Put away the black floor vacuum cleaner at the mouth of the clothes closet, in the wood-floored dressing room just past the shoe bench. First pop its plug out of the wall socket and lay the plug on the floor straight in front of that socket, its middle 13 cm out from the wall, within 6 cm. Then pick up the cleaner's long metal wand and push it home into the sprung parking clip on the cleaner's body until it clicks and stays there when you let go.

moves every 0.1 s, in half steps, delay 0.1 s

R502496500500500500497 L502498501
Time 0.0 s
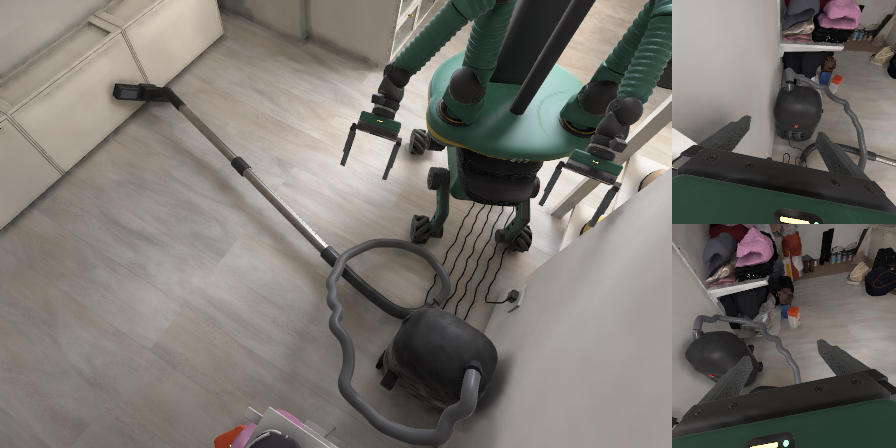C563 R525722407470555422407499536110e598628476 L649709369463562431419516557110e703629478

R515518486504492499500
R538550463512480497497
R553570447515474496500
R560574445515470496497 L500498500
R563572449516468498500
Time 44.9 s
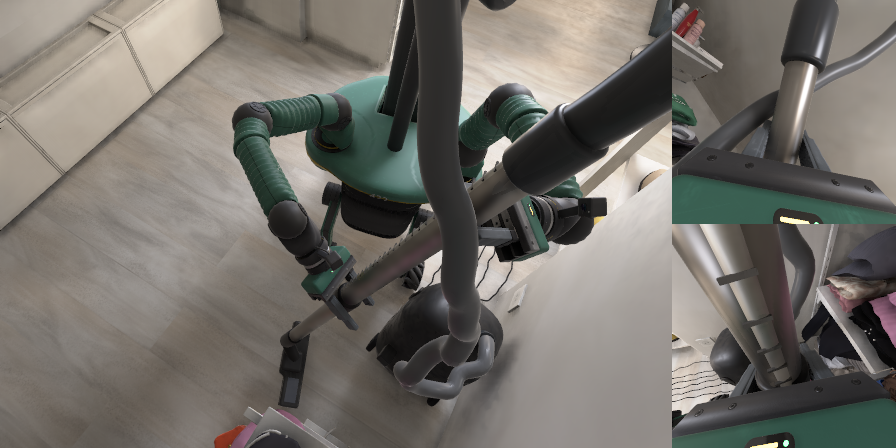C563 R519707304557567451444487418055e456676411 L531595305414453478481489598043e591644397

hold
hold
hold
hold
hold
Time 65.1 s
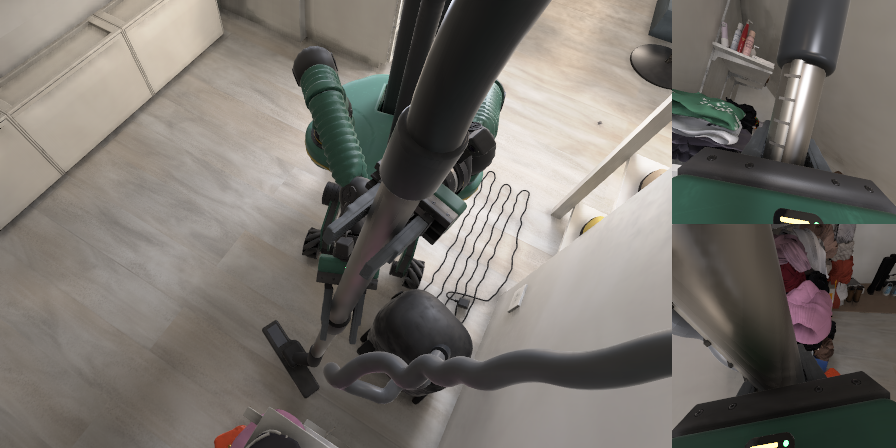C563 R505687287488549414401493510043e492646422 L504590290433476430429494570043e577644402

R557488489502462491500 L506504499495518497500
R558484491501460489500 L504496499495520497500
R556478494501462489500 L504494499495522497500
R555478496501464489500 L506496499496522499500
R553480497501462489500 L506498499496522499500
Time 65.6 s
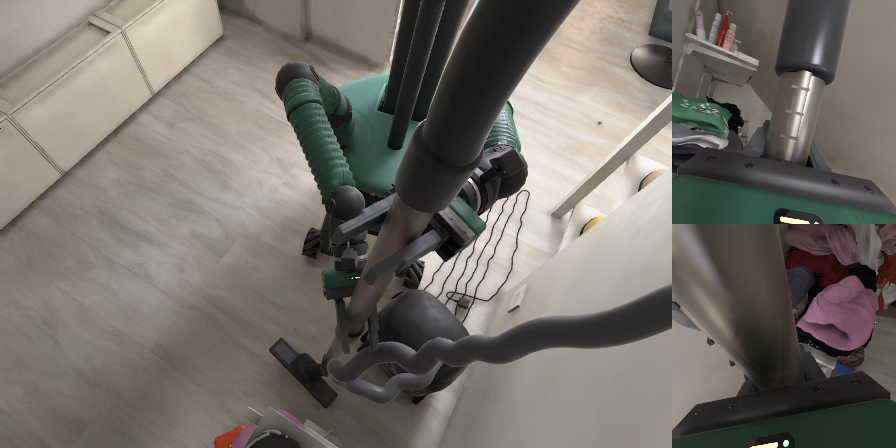C563 R517689283515551415402495479042e483651417 L505590289422474444442498581043e579647393

R549480498501466489500 L508498498496520499500
R532478502501478489500 L506508500498512499500
L503500505498506499490
R509474512
hold
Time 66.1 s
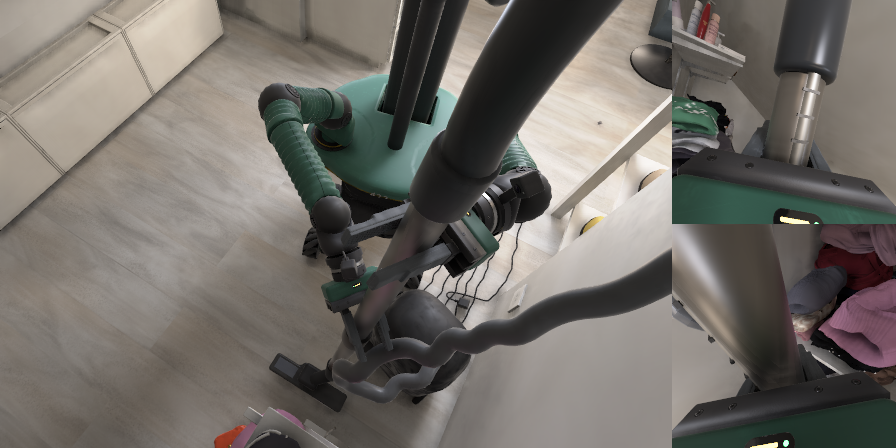C563 R523688282533549419408496461043e473661410 L506589288416474453452499588043e580654381

hold
hold
hold
R524484514504494493500 L504504501500494498500
R536490520506488490500 L510512499499488496500
R545492522505486488500 L512516499500484494500
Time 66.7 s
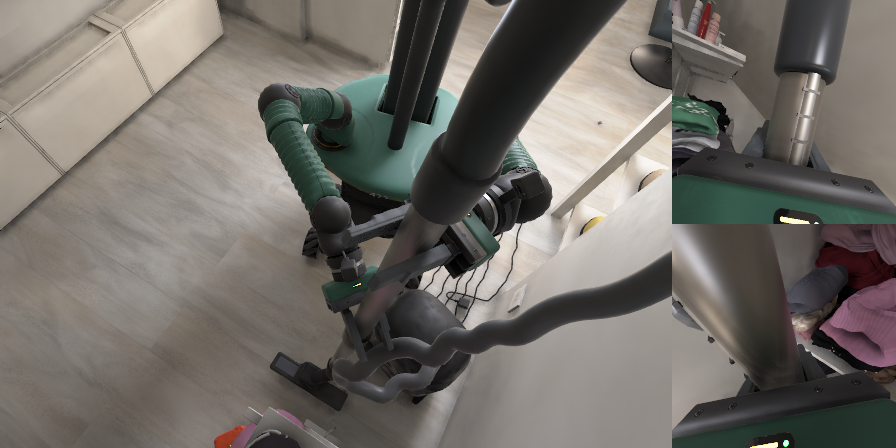C563 R524689282534549420409497460043e472661410 L507590287416474452451499587042e580653382

R544492520505484488500 L514518497500484494500
R544496518508484490500 L513520493502484493500
R542496518508486490500 L512520491502486493500
R535490516508490492500 L509514496500492494500
L504506499
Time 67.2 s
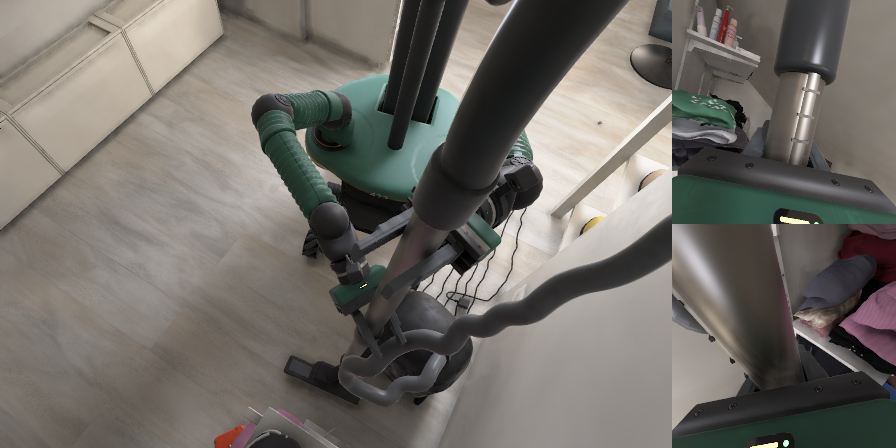C563 R531693285545548425414501449043e468667407 L510595286422478442440499580042e581646393

L500502502499498496500
hold
hold
R515480511 L500502498
R517480502507494494500 L498504486499494496500
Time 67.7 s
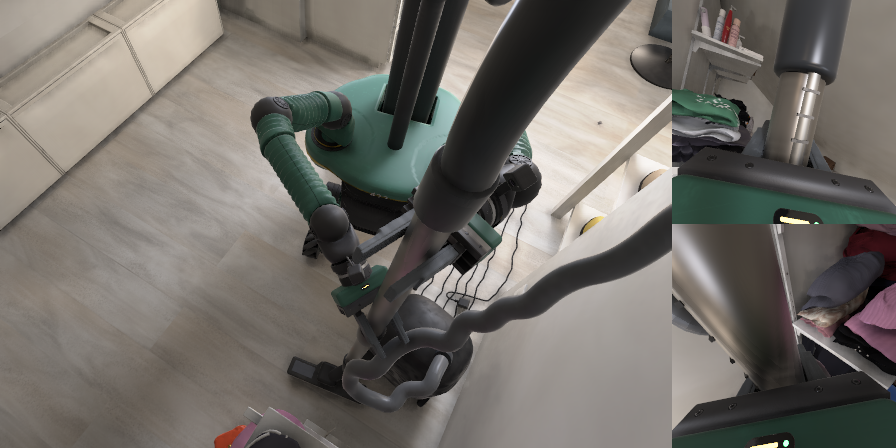C563 R532693285547548426415502447043e468668407 L511595286423478441439500579042e581646394

R519482493507490494500 L499506473499490496500
R524484490509488494500 L504506468499488496500
R531484492509488494500 L513506472500488498500
R536484497507490494500 L521506476500488498500
R538486503507490494500 L524506481500488498500
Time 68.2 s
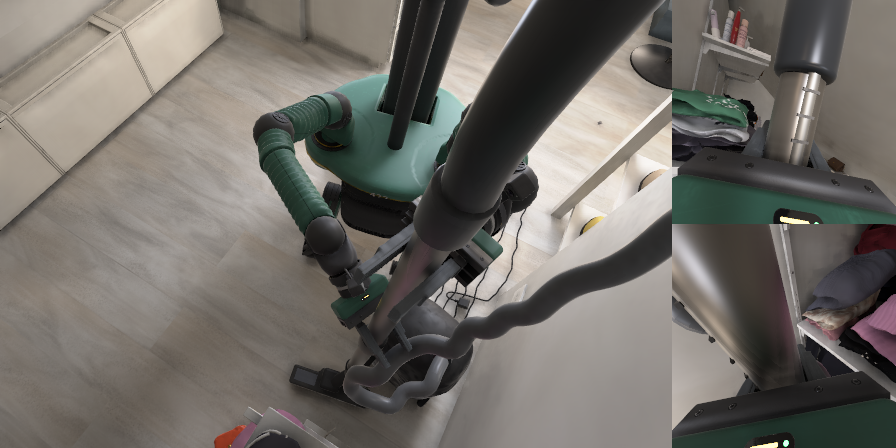C563 R534694280553548430419503441043e470674400 L512596280427479435434500575042e579648391

R535488509507492496500 L520508491
R531488517 L515508500
R531486523 L508508508
R529488524 L506510507
R526486522 L501508504
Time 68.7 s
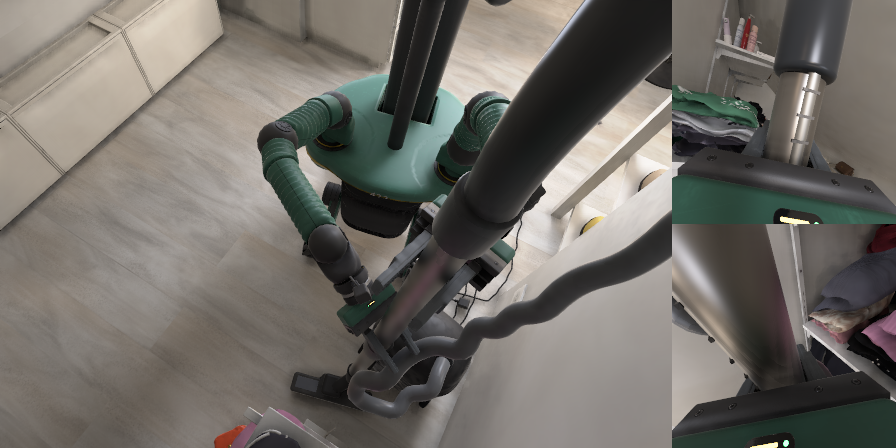C563 R538695279556548432422502438043e471677398 L516597278430479432430500572042e581646394

hold
hold
hold
hold
R519480510 L495500489499498496500
R515476500507496496500 L491496480500496498500
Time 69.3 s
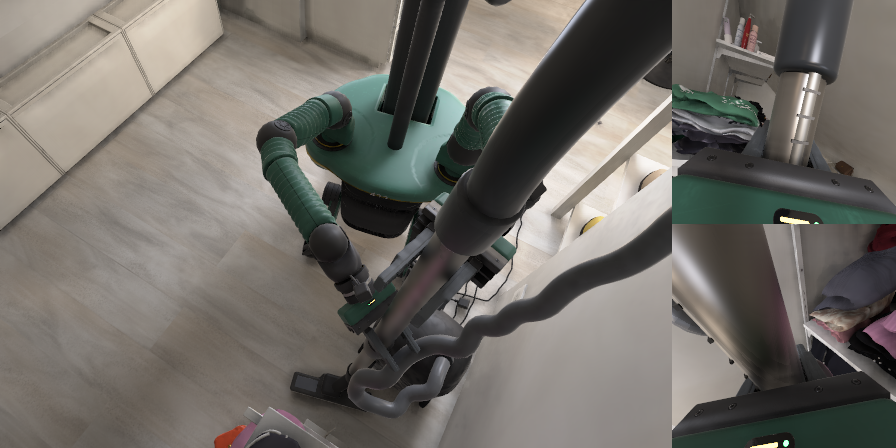C563 R538695280556548432422503438043e471677398 L517598279430479432430499572042e581645395

R511476495 L490494476498496499500
R514478497506496499500 L493494479496496499500
R523480500506494499500 L504498484496494499500
R531484507506492499500 L512500489496492499500
R530486513507494496500 L509504494
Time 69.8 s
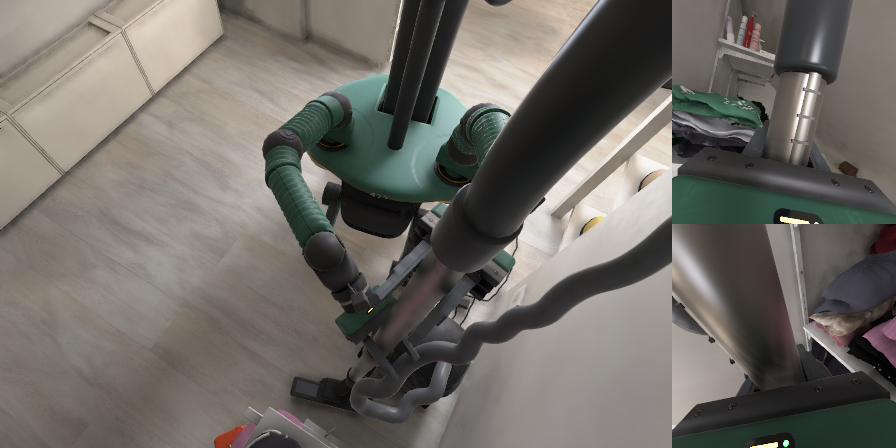C563 R538694276558547434424503435043e475680394 L516597274432480430428500570042e579649389

R526488520 L504506499
R524488523 L499508502499498496500
R525488525 L499508502
R524488523511500495500 L498508499
hold
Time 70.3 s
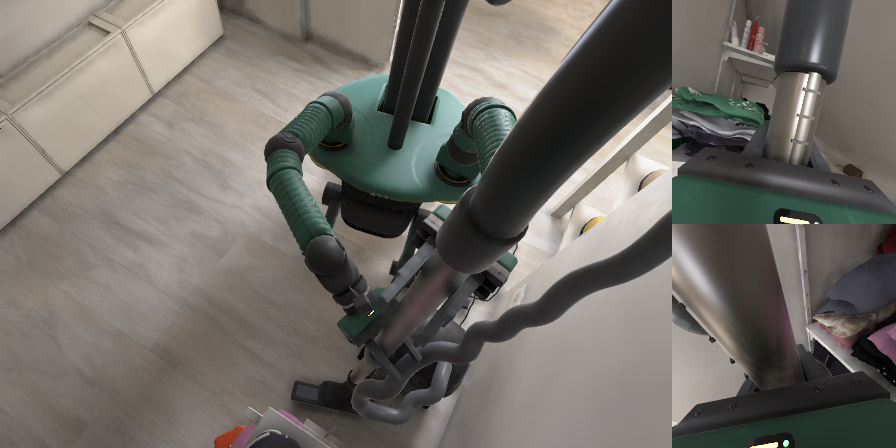C563 R539695276559547435425502433043e475682393 L517598274434479428427500568042e580648391

R525486518
hold
hold
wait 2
R525484518 L499502496e503502495
R525482518 L499500496
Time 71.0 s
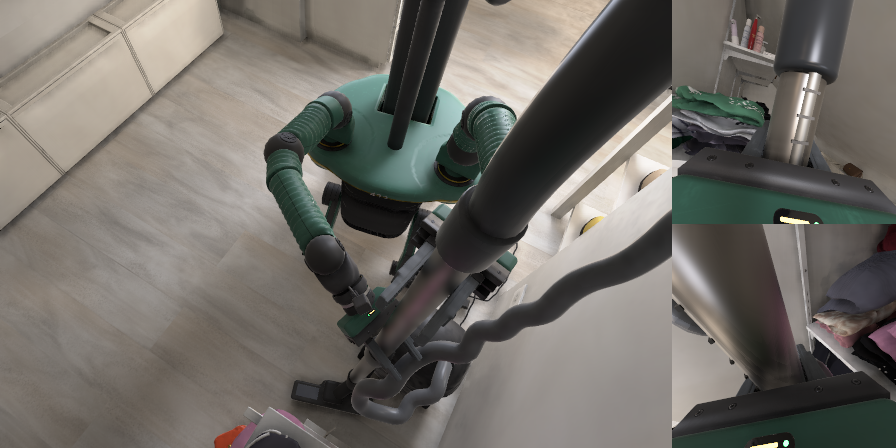C563 R539695276560547435425503434043e475682393 L517598274433480428427500568042e580648391

R525478518 L499498496
R523476519 L495494497e496502493
R523474519 L496492499e497496495
R523474519 L498492499e497498495
R521474517 L498492499e494502491
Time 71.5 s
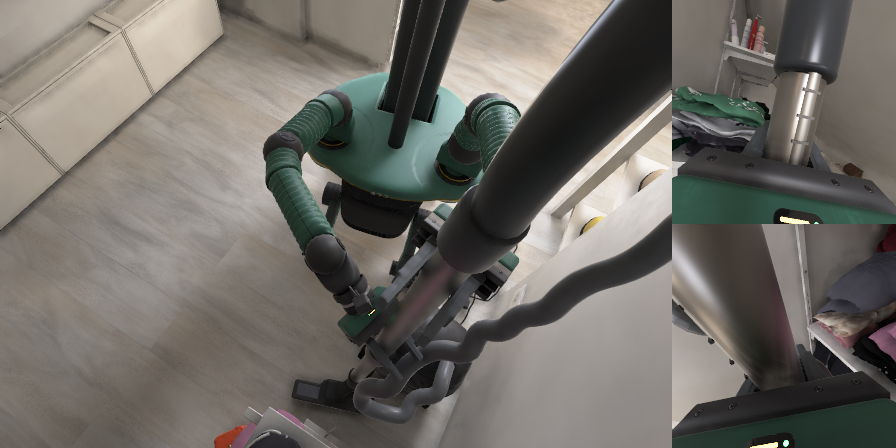C563 R539694276560547435425504434043e474680393 L517597274433480428427500568042e581645391

R521474517 L497492497
R521472517 L498490499e496502491
R521472517 L500490498e497496495
R521470517 L498488500
R519472518 L498490499
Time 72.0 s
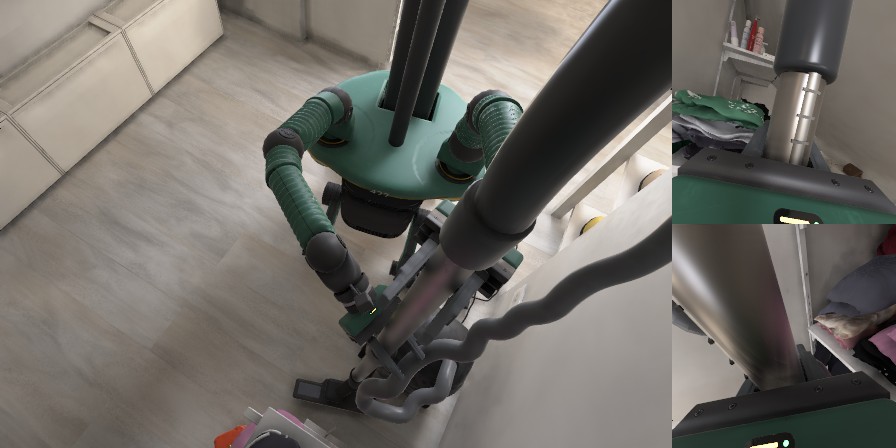C563 R540692276560547435425504434043e475677393 L518594274433480428427500568042e581643391

R519474518e516482498 L498492499e493502487
R519474518e514480498 L498490500e498492499
R520472520e512482499 L499490502
R519474518e515488496 L498492500
R519476516e515490496
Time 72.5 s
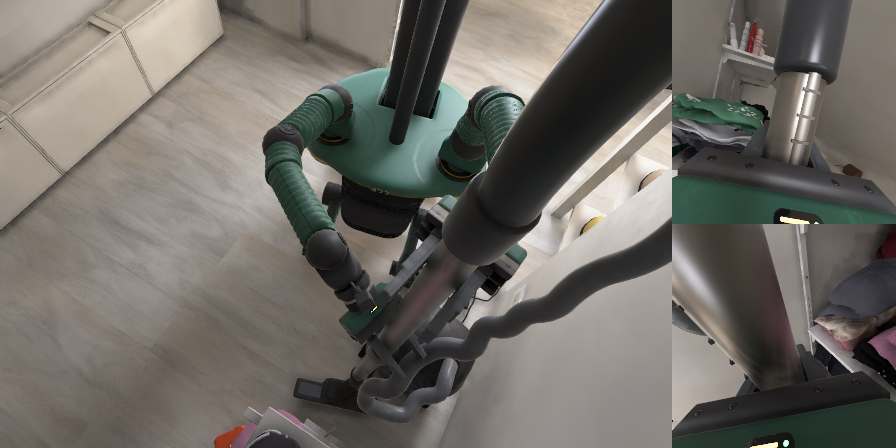C563 R540689277560547435425504434043e475675393 L517592274433480428427500568043e580641391

Re515488496 L498496499
L498496500
R519478518
hold
hold
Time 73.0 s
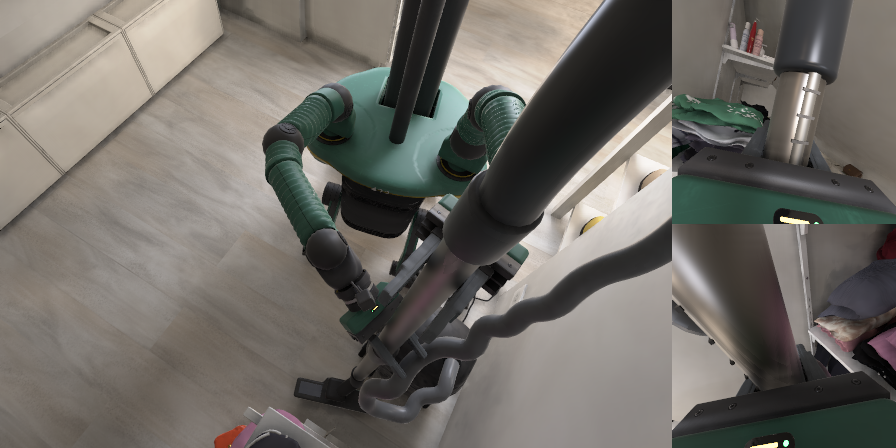C563 R540689276560548436425504434043e475674393 L517591274433480428427500568042e580640391

hold
R520486515506498499500 L501504496
R522490513 L502508493500496498500
R523494511 L504512493
R525492510505498497500 L502512493
R528492511507496496500 L504512493499496496500
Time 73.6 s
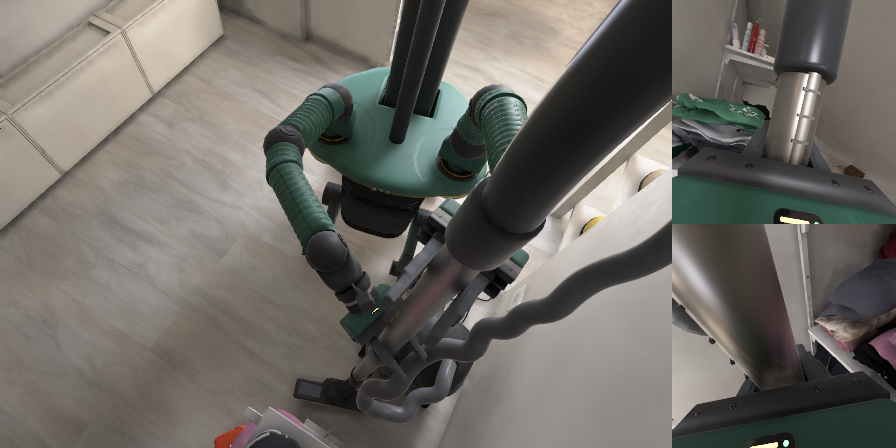C563 R540690276560548436426504433043e475675393 L518593272434480428426500567042e581640391

R528494511 L502512493
R528494511 L500512494
R528494511508496498500 L502512493499498496500
R528494511 L504514493499496496500
R528494511 L502514493
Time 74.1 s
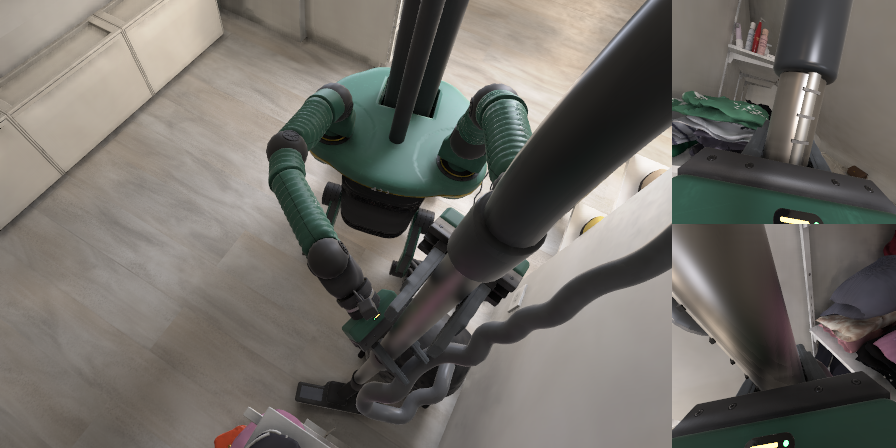C563 R542693274561548437427504432043e477677391 L520595271435480427425500566042e581640391

R528494513507498496500 L502514493499496496500
R528494513 L502514491
R527492516508498498500 L500510494
hold
R525484518
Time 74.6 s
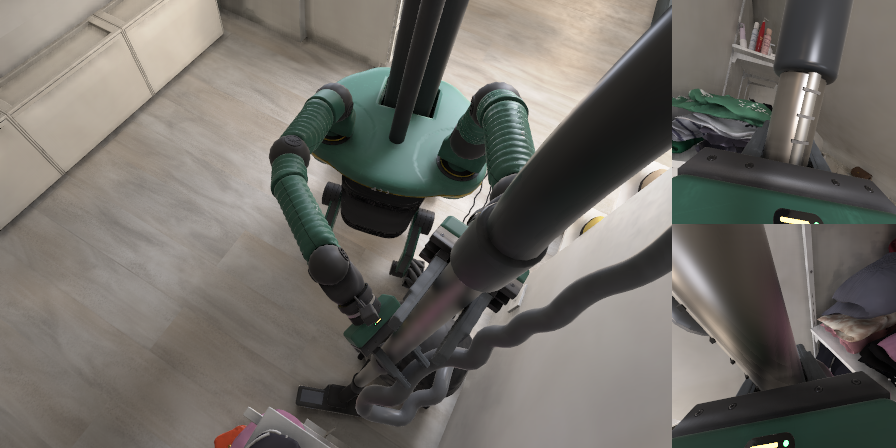C563 R542695273562547438428504431043e478679389 L521598269437480425424499565042e582639392

hold
hold
hold
R524484514510496498500 L494504491499496496500
R524484512509494496500 L492502485
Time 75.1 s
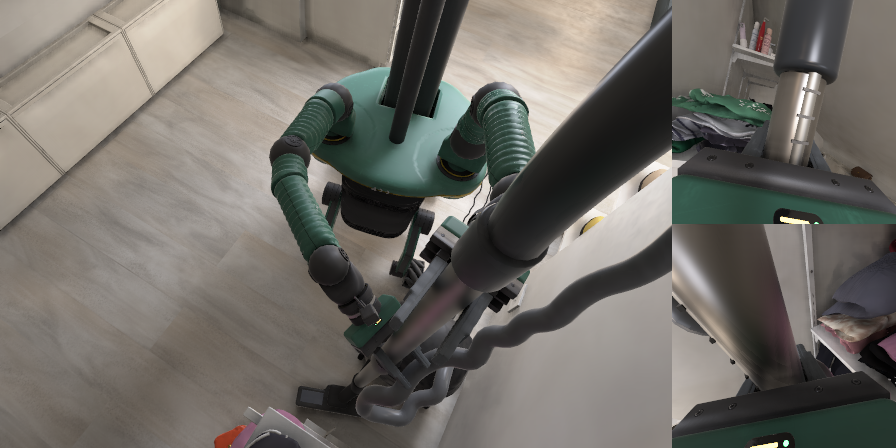C563 R543695273562547438428503431043e479679389 L521598269437480425424499565042e582639392

R524484512 L492504485499496496500
L494504491499496496500
R527484518508498498500 L495504495
R528486520510498498500
R528488522 L497506497
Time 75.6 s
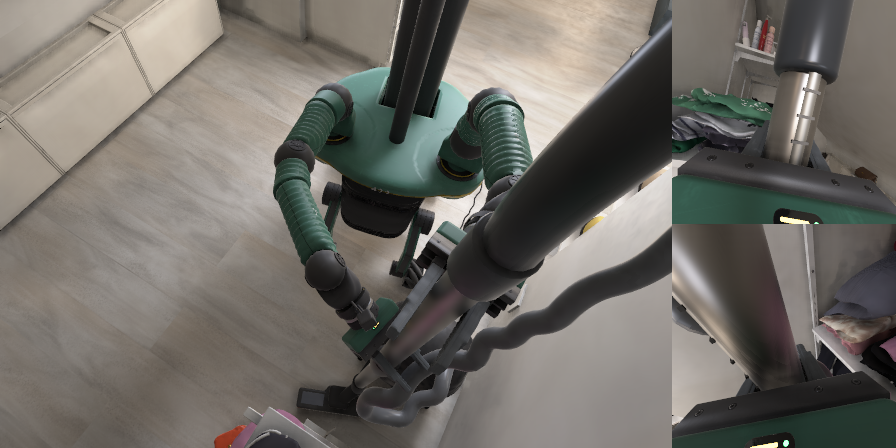C563 R542695272564547439430505429043e481681388 L520598267438481424422499563042e580641390

R529490524 L498508499499500496500
R529492524 L498510499
R528496522 L497516495
R528500520 L494520493
R529506517 L493524489
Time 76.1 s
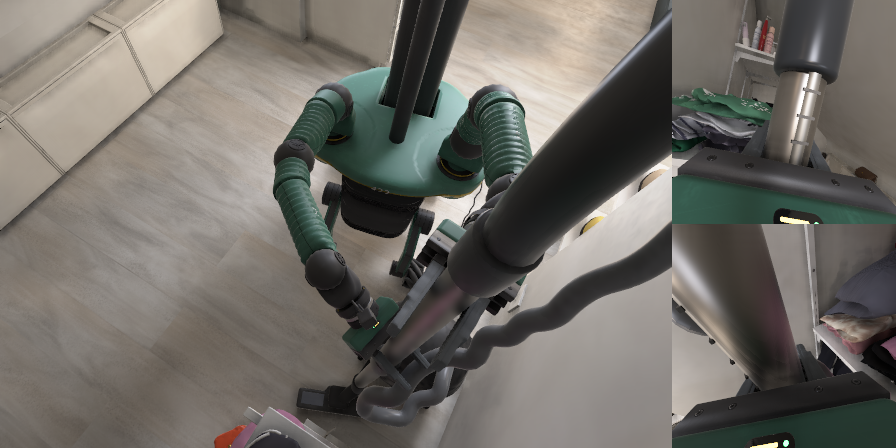C563 R542695273564547440430505429043e481681388 L521598268438481424422500563042e580640391

R529510515 L495530487
R528514513 L496532483
R528516511 L493532479
L491532473
L493530473498500499500
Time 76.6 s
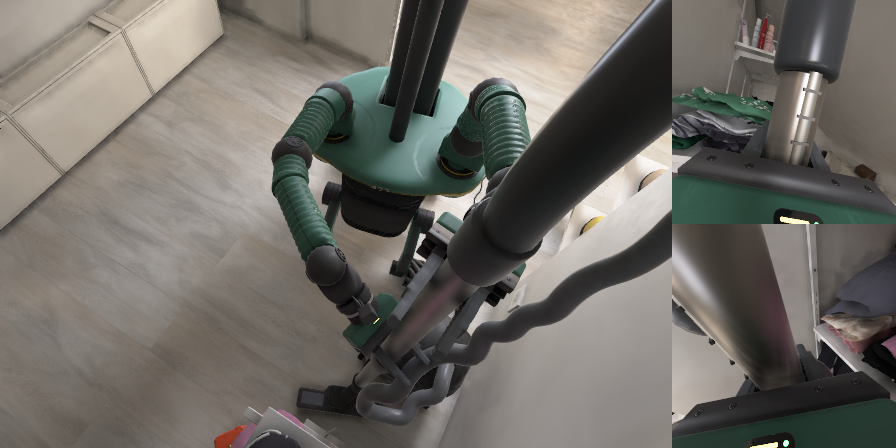C563 R543695274564547439430504429043e480681388 L521599270438483423422500563043e581639392

hold
hold
hold
R525500502 L493512473494500501500
R525488500509500496507 L495500474
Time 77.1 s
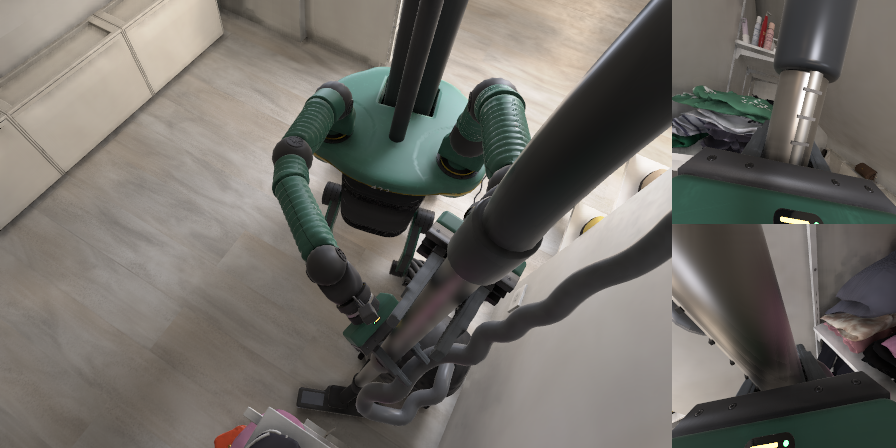C563 R543695274564547440430504429043e480681388 L521599270438484423422500562043e581639392

R525486502507500496500 L497496480492500502500
R523486509506500499500 L498496490
R518488508504514501500
R511490503504530501500
R507494504507538502500
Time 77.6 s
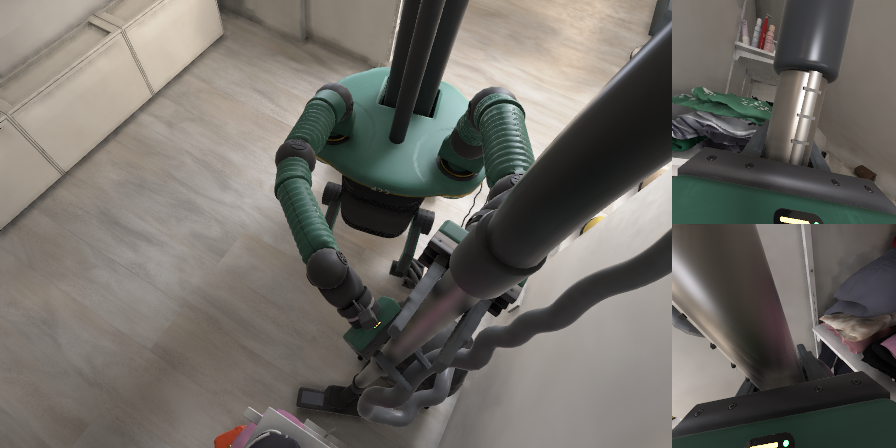C563 R543694272562547438427507432044e481680388 L521599267438482424422500563043e580641390

R505496503507540502500
R503498505507542502500
R501498506507542502490
R509498510507528502500
hold
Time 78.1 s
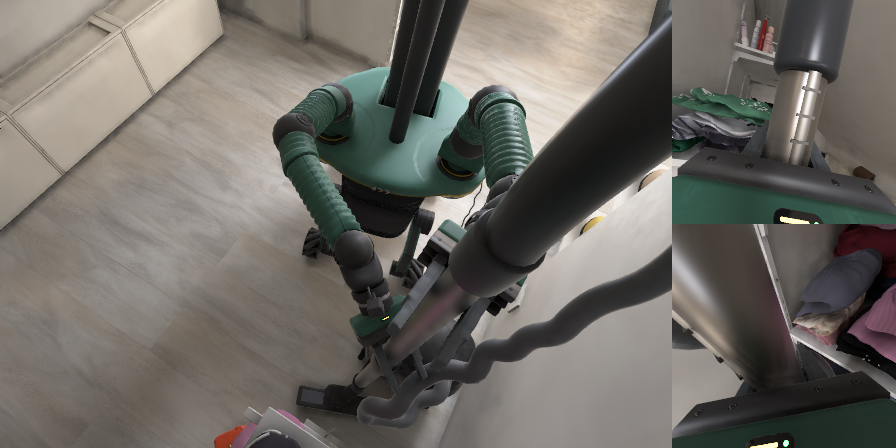C563 R538694269538548421409507460045e482666395 L521598268438481424423500563043e581640390

hold
hold
hold
hold
R521494519503500497500 L500496500497494497500
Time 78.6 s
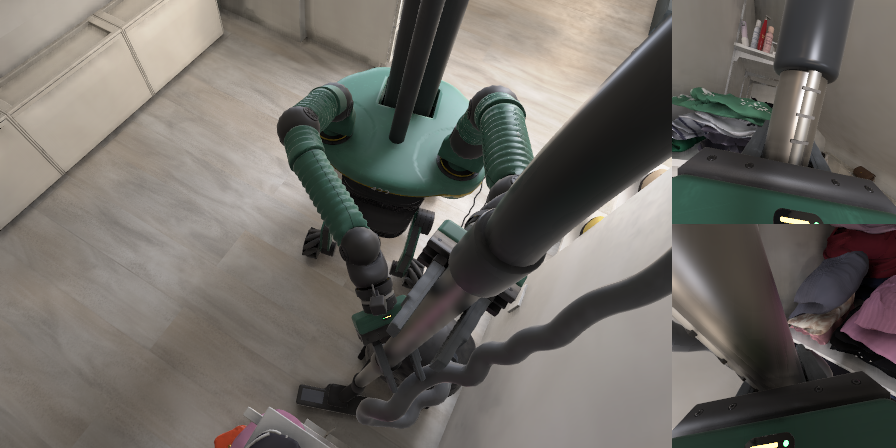C563 R538694269535549420407506463044e484664396 L521598268438481424423499564043e580640390

R522490521503498497500 L501492504495492497500
R521490519 L498492500497492497500
R520490515 L495494495
R519492512 L496496491
R523494509506500499500 L501498487
